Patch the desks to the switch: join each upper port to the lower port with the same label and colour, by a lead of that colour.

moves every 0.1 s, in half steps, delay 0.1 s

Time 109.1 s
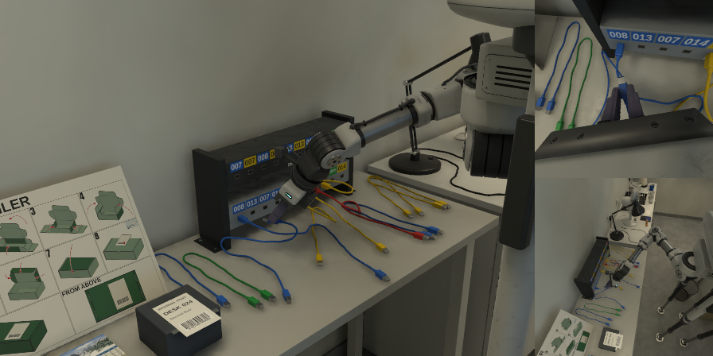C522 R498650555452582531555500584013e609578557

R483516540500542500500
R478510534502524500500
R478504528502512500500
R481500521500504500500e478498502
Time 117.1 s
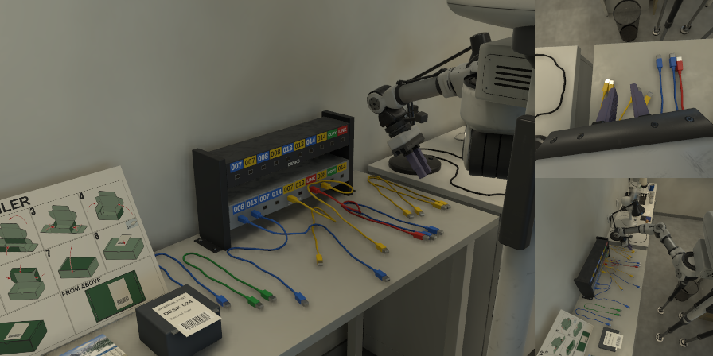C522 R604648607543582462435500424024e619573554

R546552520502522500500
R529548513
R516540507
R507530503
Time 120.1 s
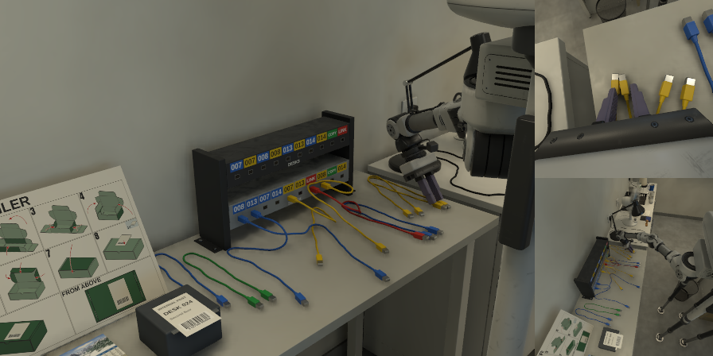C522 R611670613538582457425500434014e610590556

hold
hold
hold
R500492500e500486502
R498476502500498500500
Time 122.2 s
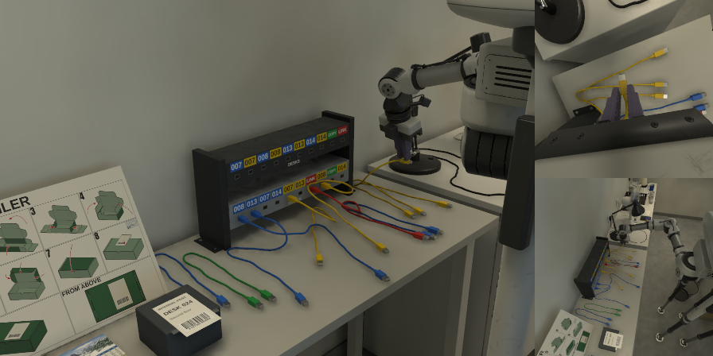C522 R587640624517595524567506426013e635560546

R451504488507438503500e520502488
R450506482507438503500e520504488
R453508478506438501500e520506488
R457510477508438501500e522512488
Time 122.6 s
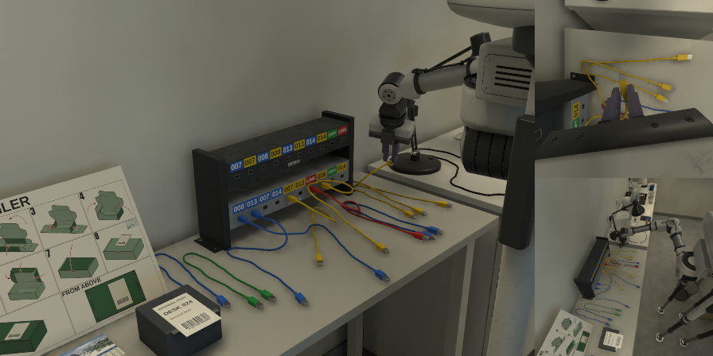C522 R575642620500594534595511470013e640560543

R460514479510438500500e526516485
R464518480510438500500e524514486
R466520481512440500500
R471522483514440500500
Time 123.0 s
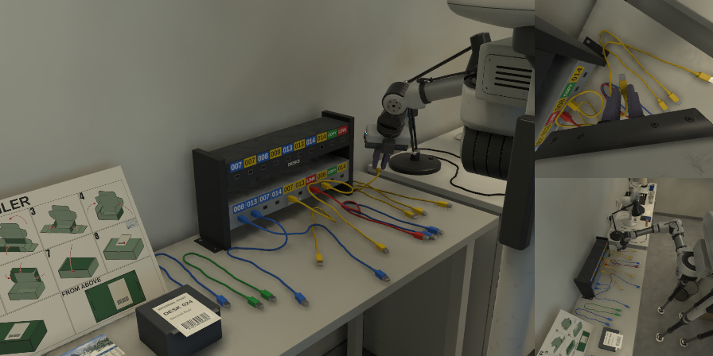C522 R568645616485591539599512511013e644564540

R473524486518440499500
R474526490520440499500e518524489
R470526501522446498500e508524497
R466524514520454499500e493524507
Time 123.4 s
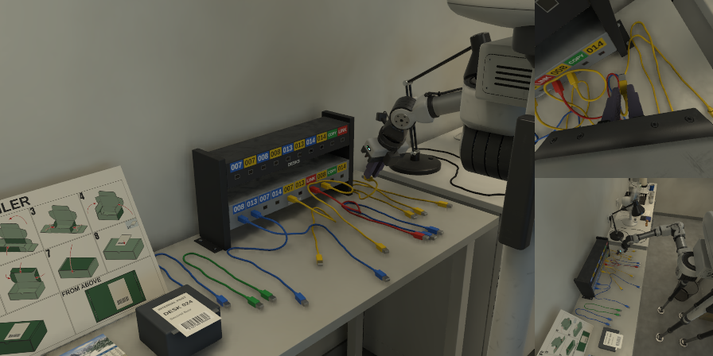C522 R562650614468585542585506553013e648570538

R468518524516468499500
R472508527510484498500
R475504523506494499500
R481502520
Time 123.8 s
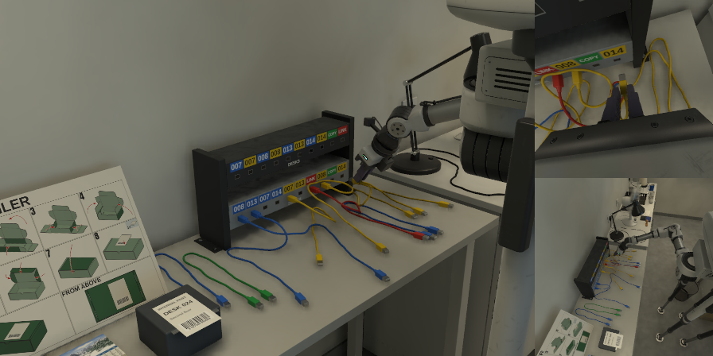C522 R556653619462582543575500566013e644573541

R487500517
R490500512
R495500507
hold
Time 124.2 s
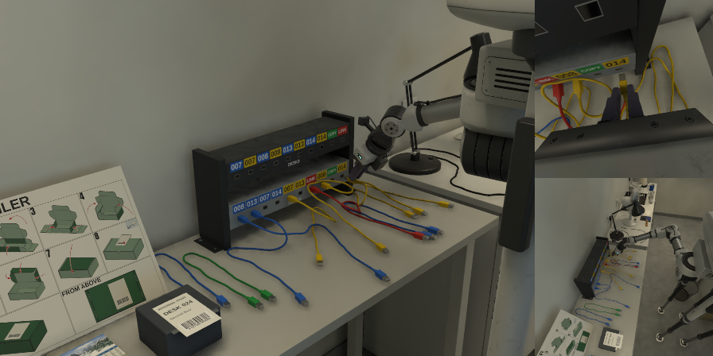C522 R554653622462582544575499566013e642574543

hold
hold
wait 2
R498498500498498500500
R496496501496496501500
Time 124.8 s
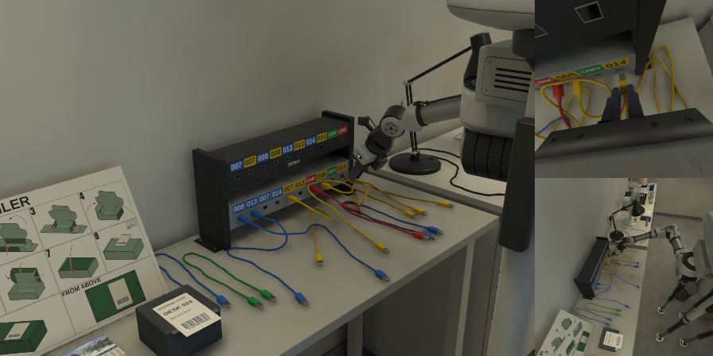C522 R554653622462582543575500566013e642574543

R494496503496494501500
R496498503
hold
R498500500
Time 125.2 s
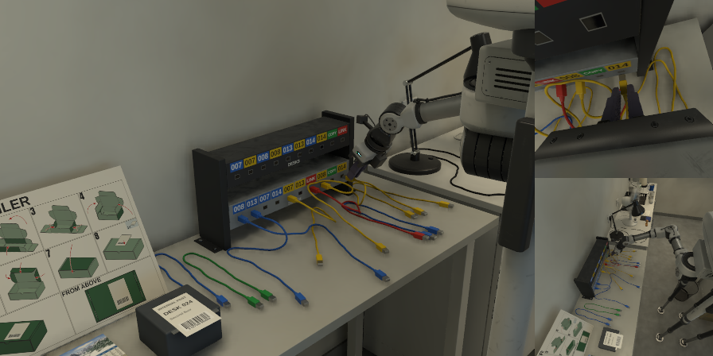C522 R553652622461583540573501568013e641575544

R496500503e496498503
R497500505
R495500507
R493502507
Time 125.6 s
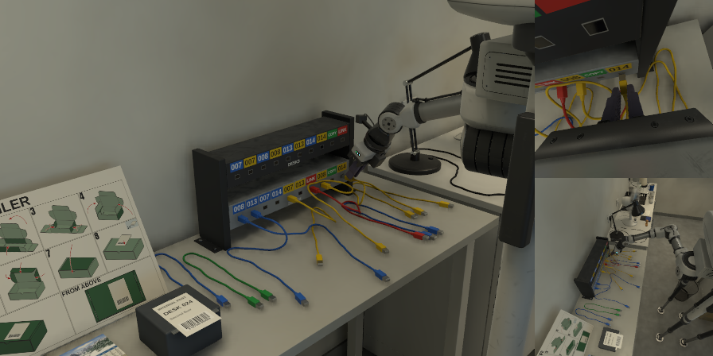C522 R552652623461583540573501568013e640575544

R493500507
R493500507
hold
hold
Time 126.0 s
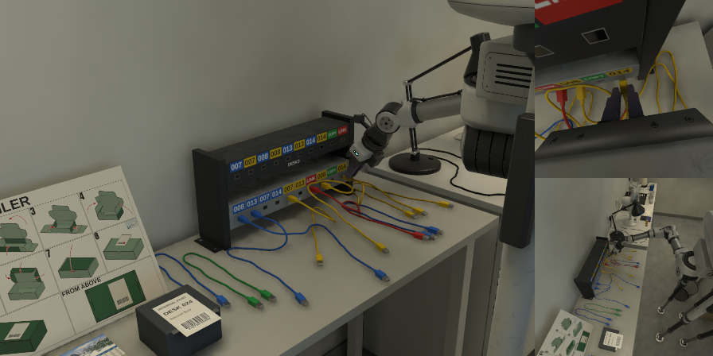C522 R551652624461583540573501568013e639575545

hold
R496500503
R497500505
R497500505
R497500505
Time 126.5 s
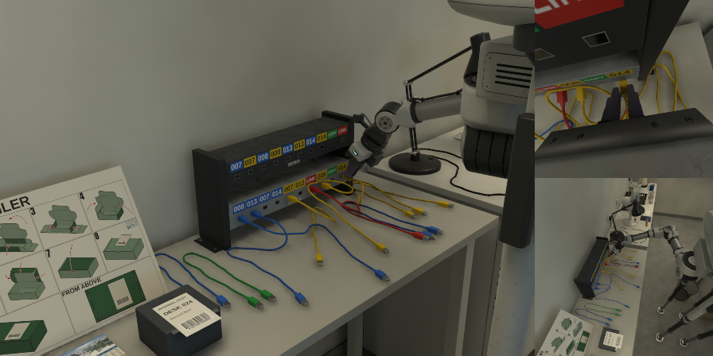C522 R551652625461583540573501568013e638575545

hold
hold
R497500505500500502510
R497500505500500502507
hold
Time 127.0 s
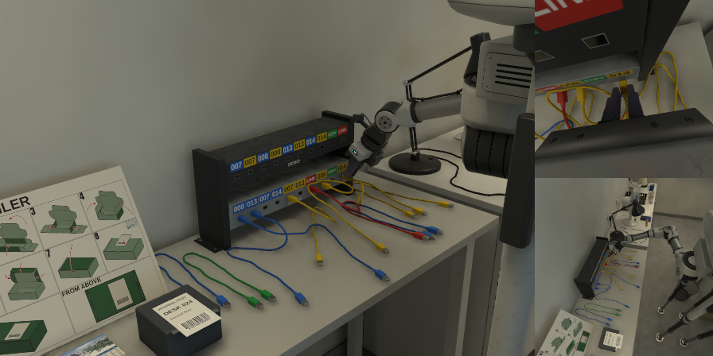C522 R551652625461583540573502568013e638575545

hold
hold
hold
hold
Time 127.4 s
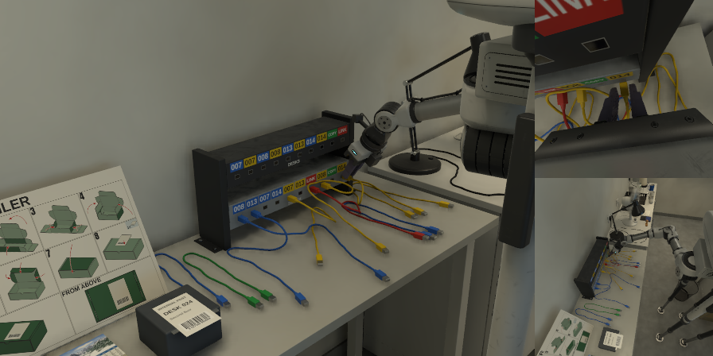C522 R550652625460583540573502568020e638576546

R498502500502500500500
R496504503502502500500
R496506503e494498503
R497506505502502502500e496500503
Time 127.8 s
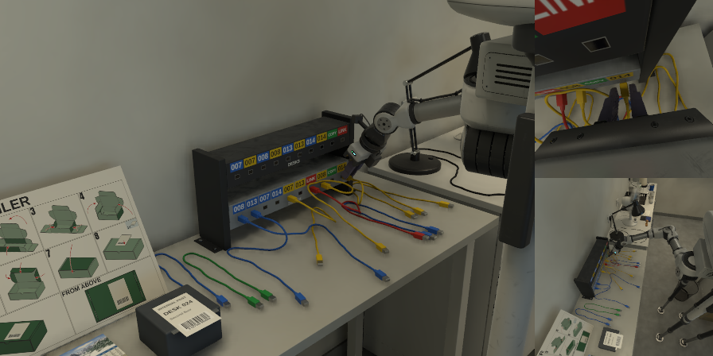C522 R550653626461582541574501568020e637576546

R497506505e498502500
hold
R500500500500502500500
hold
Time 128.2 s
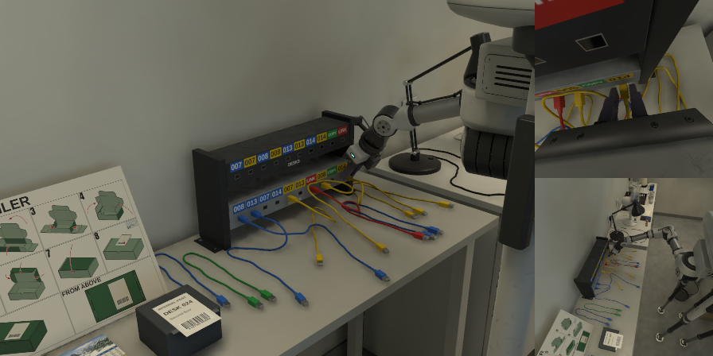C522 R549654626461582542574501567020e637576546

hold
hold
hold
R500500500500500500480
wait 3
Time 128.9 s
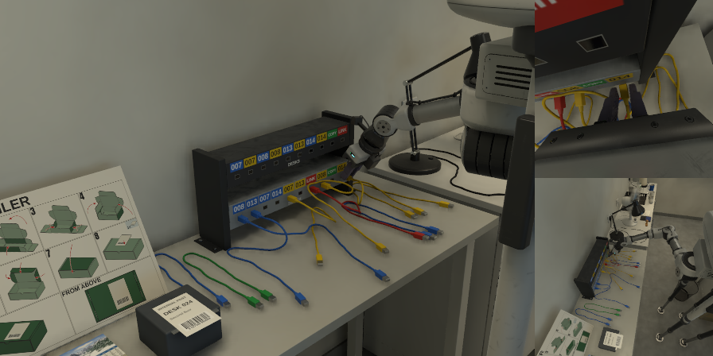C522 R549654626461582543575501566013e637576546

hold
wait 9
R493500507
R488500512
R483500519
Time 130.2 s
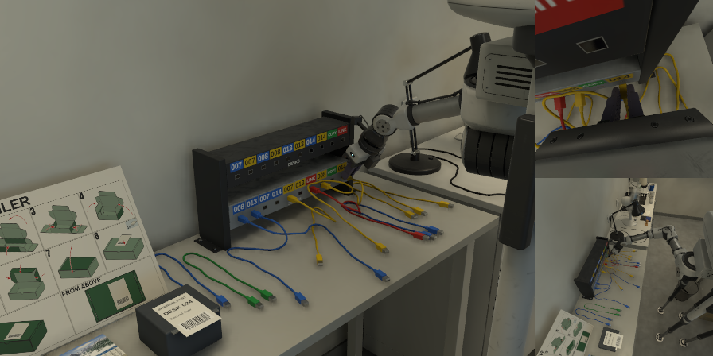C522 R549654626462582542575501566013e636576547

R481500521
R483500519
hold
hold
R492500510
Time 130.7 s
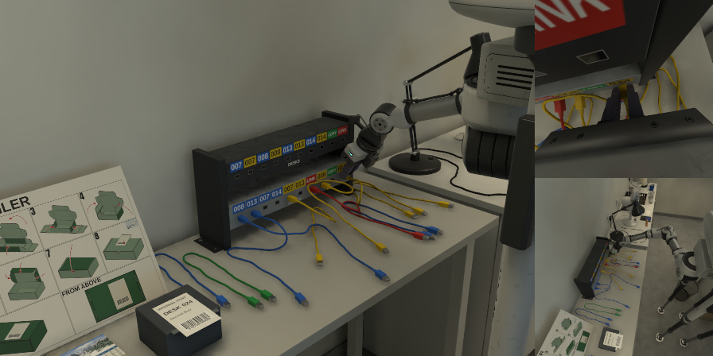C522 R549654627462583541575501566013e635576547

R496500503
R498500500
R500500498
hold
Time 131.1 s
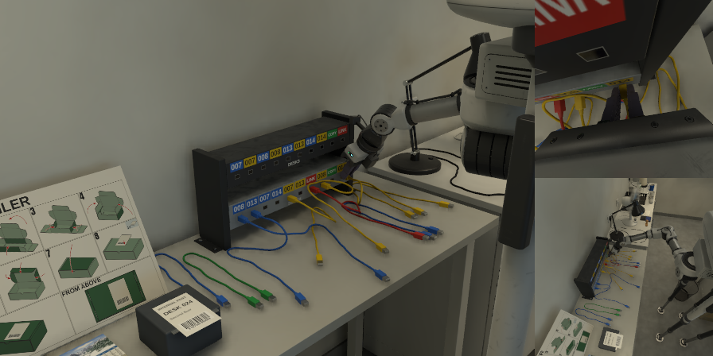C522 R549654627461582542575501566013e636577547

hold
R500500498500498500511
hold
hold
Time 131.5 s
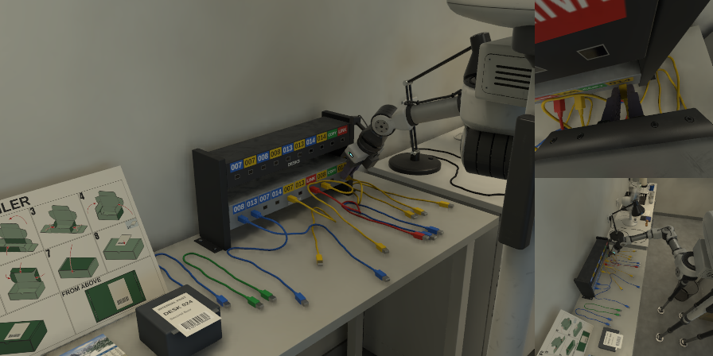C522 R549654627461582543574501567015e636577547

hold
hold
hold
R504494497
R512482488
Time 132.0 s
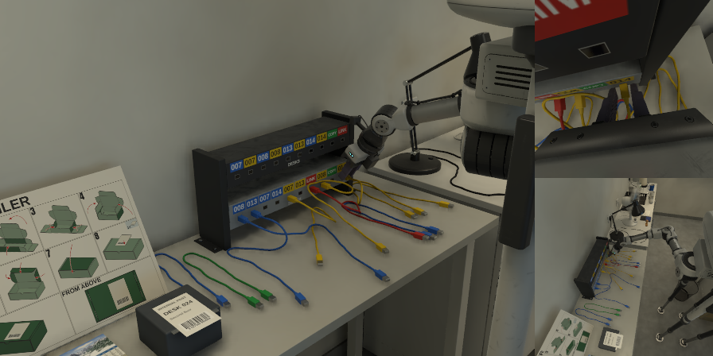C522 R549653627461582542574501567024e637576546

R525466471500496500500e533466478
R538454451500488500500e552458462
R543456444500472500500
R536468449498452500500
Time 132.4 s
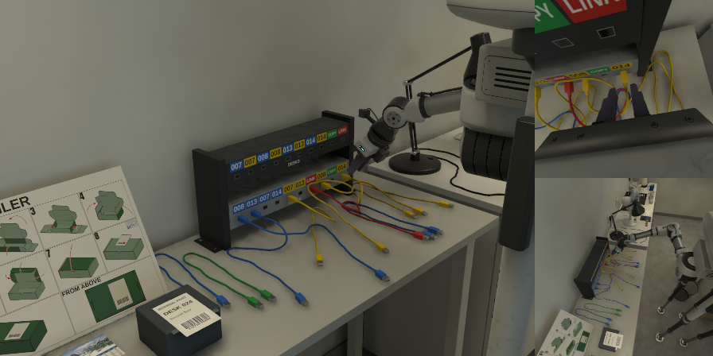C522 R556645618457582538567501574024e647570539

R527480455498440500500
R521486458498436500500
R519488458500434500500
R519490458500434500500e503540495
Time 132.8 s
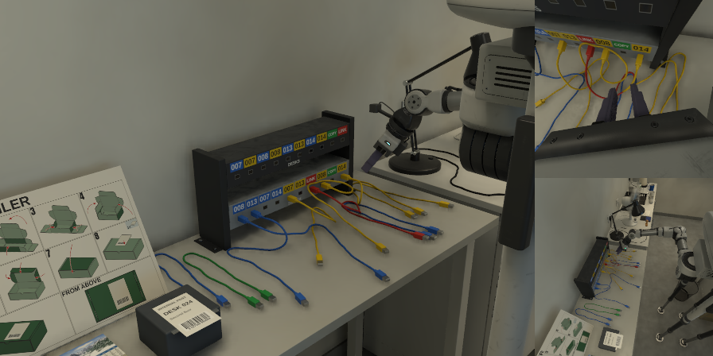C522 R561641608444582515527501596024e654580533

R517492456500434500500e494528503
R515494457500434500500e488518510
R515498457500434500500e484514513
R517498456500436500500e481508518
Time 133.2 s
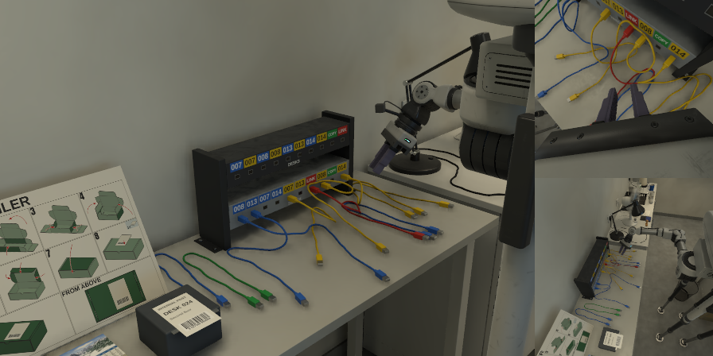C522 R565639599444582487479501598024e652584535

R519498456500436500500e481502518
R519500456500436500500e477502520
R519502458500434500500e475500521
R521504458500434500500e475496521
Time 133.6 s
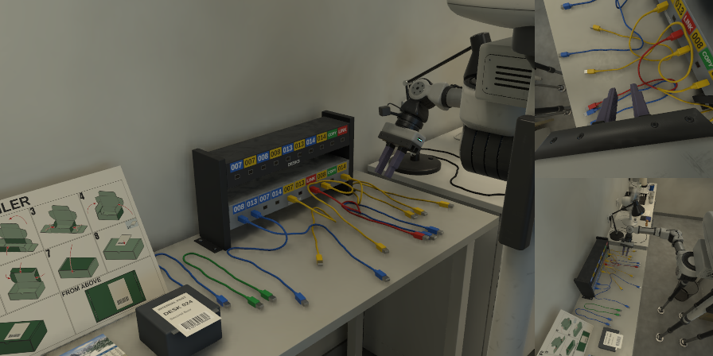C522 R569639590456582463436500577024e647585539

R526504461500436498500e477496518
R528504463500436498500e478494516
R530508464500436500500e482494513
R531510466500436500500e480488516
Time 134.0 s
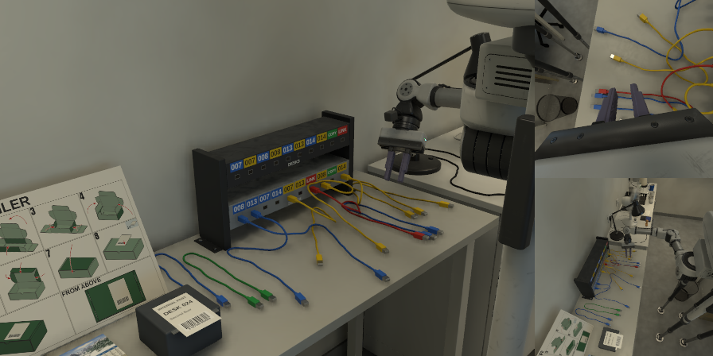C522 R575640581478582447407500538024e643584542

R533510470500436500500e482468515
R534512472500436500500e482450515
R534514474500436500500e482454513
R534518476500436500500e487474508
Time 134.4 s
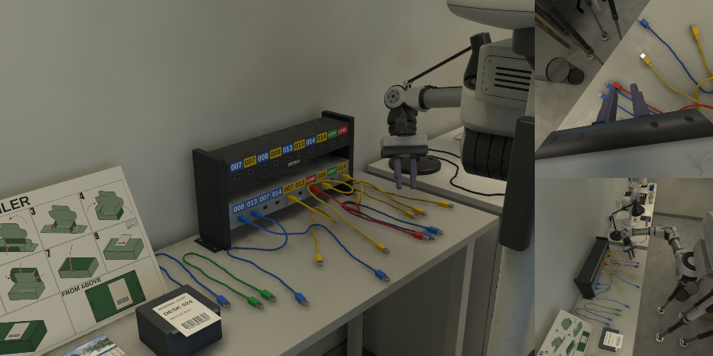C522 R583643575505582443400500491024e639575545

R533524478500436500500e494492503
R531530480500436500500e494492503
R528534483502438500500e489476506
R526542485500442500500e489482506
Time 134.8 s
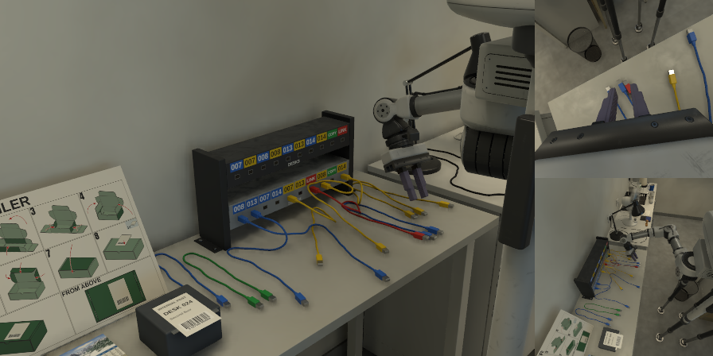C522 R590651570534582454419500441024e638572546

R521546490500456500500e491500506
R515548493500476500500e496512503
R509544494500490500500
R506534497
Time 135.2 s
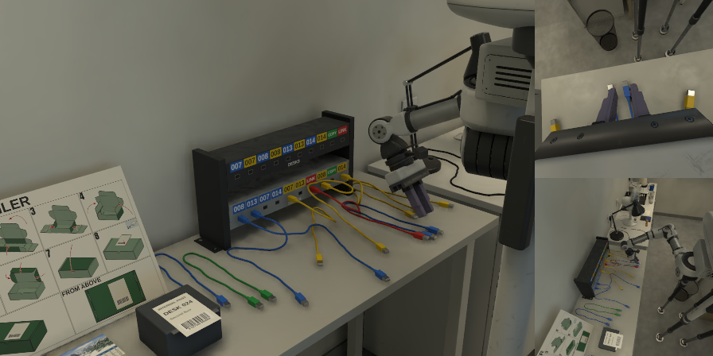C522 R593660569541582460430500429024e637574546

R502524500
R500518500
R500510500
R500504500
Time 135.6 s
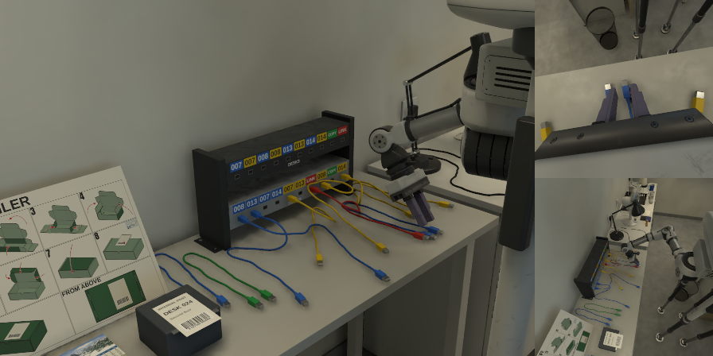C522 R593664568541582460430500429024e636577547

hold
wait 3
R497500507512500490500
R496500513523500478500
R493502516529500471500
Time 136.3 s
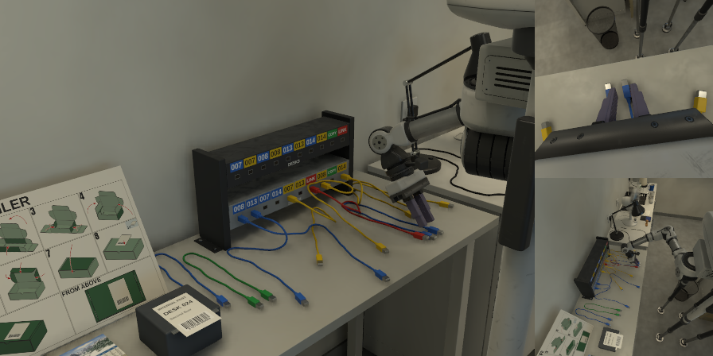C522 R593664570547582466430511429024e634575548

R493506517533498468500e448484525
R493508517531498470500
R495508515526500475500
R497512507516500485500
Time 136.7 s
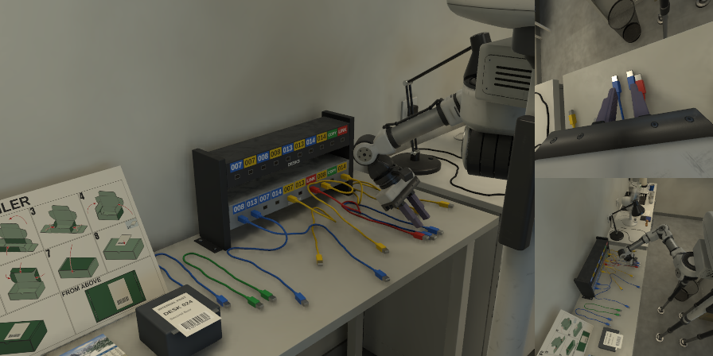C522 R592665573563576483436538434024e624573553

R500516502
R500512500
R500506498
R493504493
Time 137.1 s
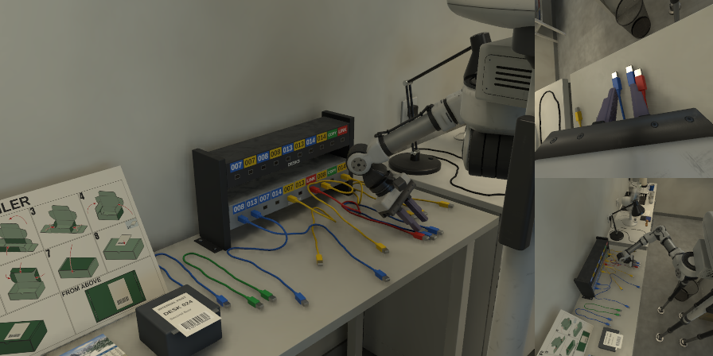C522 R591667573567573486438544436023e622575553

R485504486
R480502479
R482500479
R491500485
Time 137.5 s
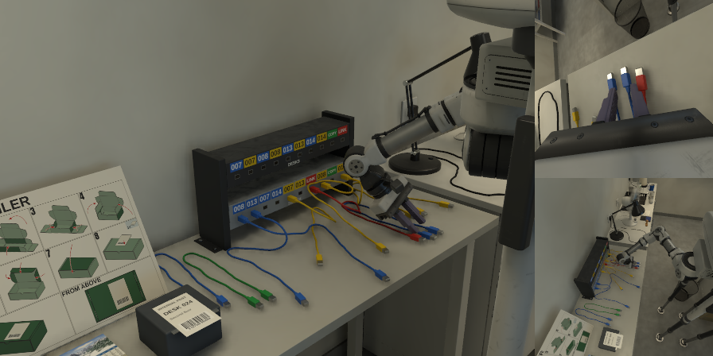C522 R588668570566573486438544435024e621576554

R501502492
R507502493
R510502490
R515500491
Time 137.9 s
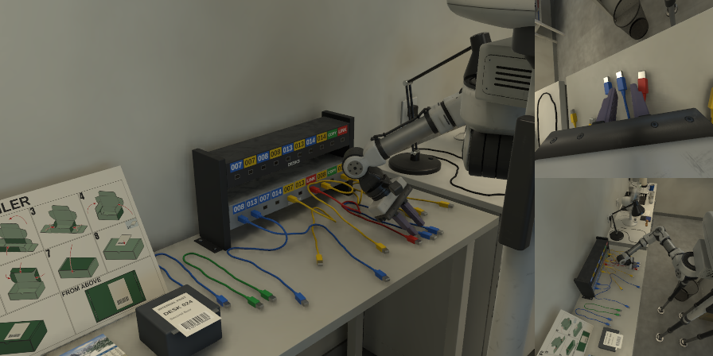C522 R589668568566574486438544435024e622576553

R515502493e510490496
R511502496
R508504501498500500500
R507504503493500507500
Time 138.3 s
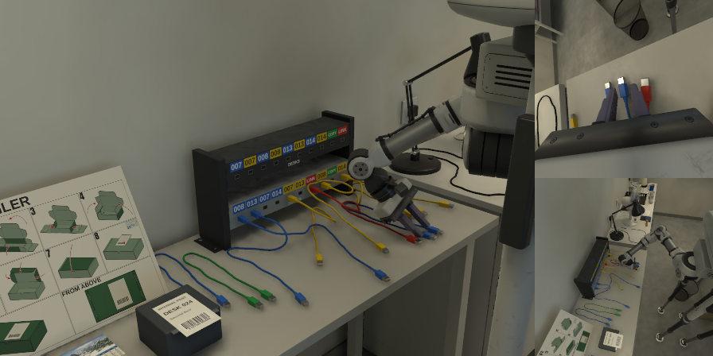C522 R592668567566574486438544435024e624575553

R505506503484500515500
R505508503472500527500
R505510503464500537500
R505508503465500534500
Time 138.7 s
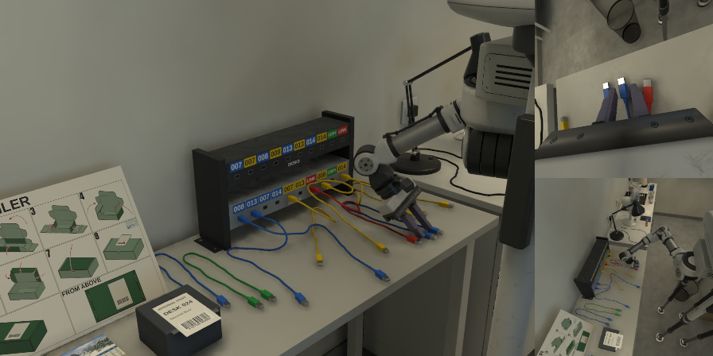C522 R592670568555580474433524430024e632577549

R503508504472500527500
R500506502484500515500
R500502500495500505500
hold
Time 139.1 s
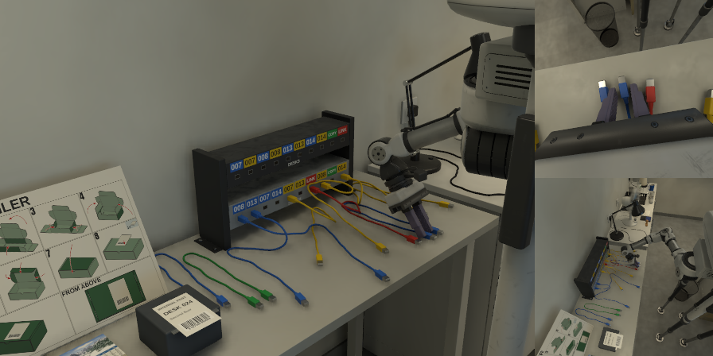C522 R593671568541582460430500428024e635581547

hold
hold
R500500500500500500476
hold
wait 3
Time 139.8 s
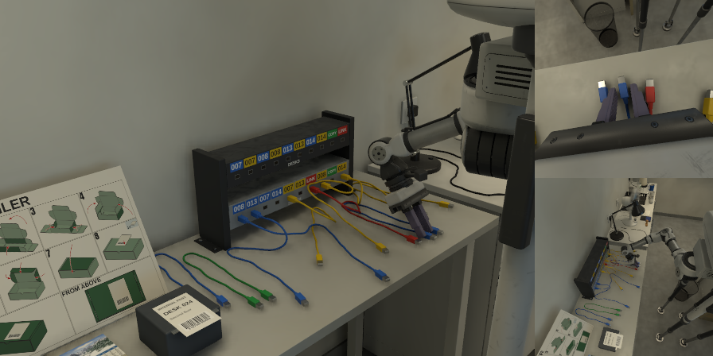C522 R593671568541582460431500428013e635581547

hold
hold
hold
R500490500500502500500
R498472502500504500500e498480502
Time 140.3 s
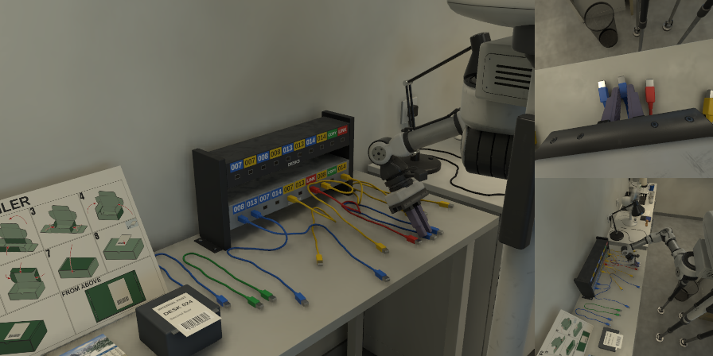C522 R593670568541582460430500428013e635581547

R492452510500514500500e498470502
R481432520500530500500
R473426529500544500500
R466434536498554500500
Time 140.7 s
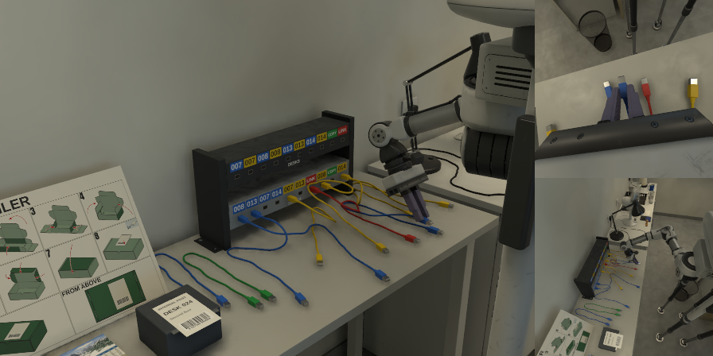C522 R589657572532582453417500444013e635575547

R460444539498560500500e487492506
R456454540500562500500e487494506
R454460540502562500500e489498506
R452468539500564500500
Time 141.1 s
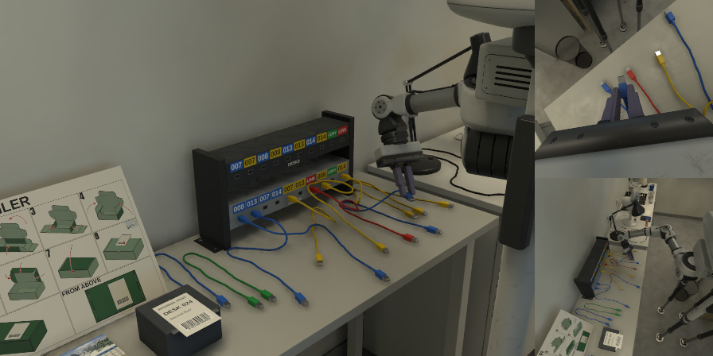C522 R580646581508582443401500487013e632574549

R449476535500564502500
R447482532500564502500
R442486526500564500500
R436490519500564500500
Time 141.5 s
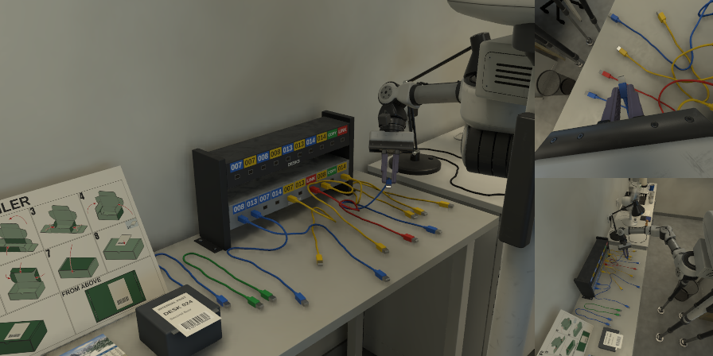C522 R568642588481582446406500534013e632577549

R430494506502562500500
R424498493502562502500
R422500481500562502500
R420504471500562500500
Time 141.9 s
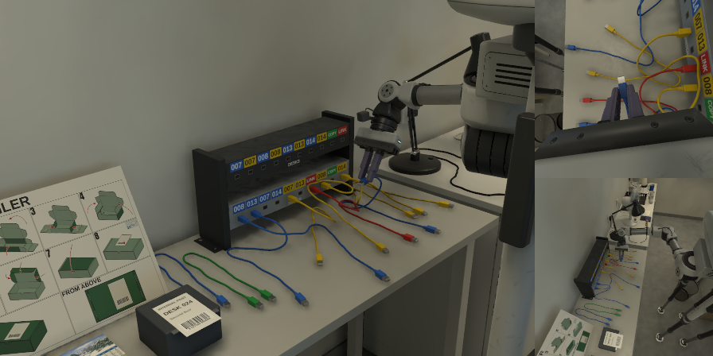C522 R552641587458582461432500573013e638578546

R421508463500560500500
R426510460500558502500e510420490
R432510461500558502500e495396497
R441512466502560500500e484410499
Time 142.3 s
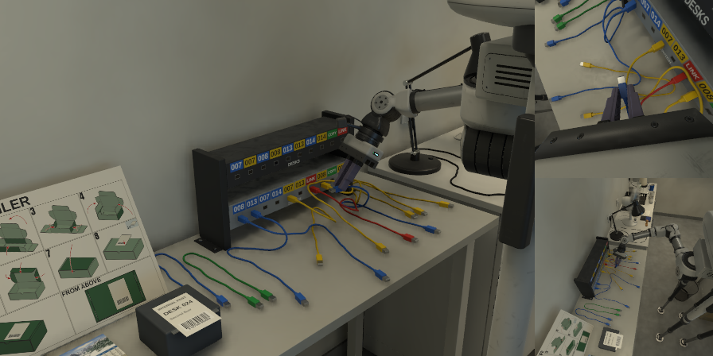C522 R536643579445582483469500595013e640566544

R444516469500560500500e464412504
R452516478500558500500
R461514484500552500500
R476506488500536500500
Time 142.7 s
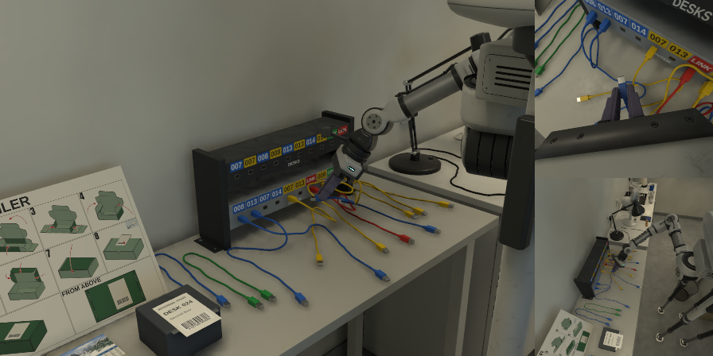C522 R525647574443582506511500599013e626544545

R487502496502522500500e420424496
R490502502502518500500e438452494
R491506493498514500500e465482500
R490508490496514501500e516526509
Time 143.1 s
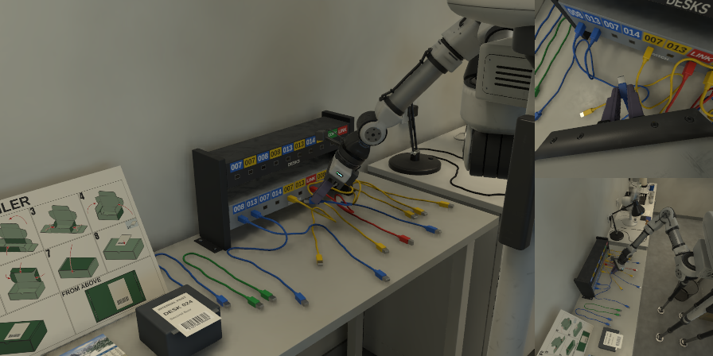C522 R523648572445582514525500597013e613533544

R491506497498516500500
R492504503500518502500
R486506500502526502500
R473514499502544500500
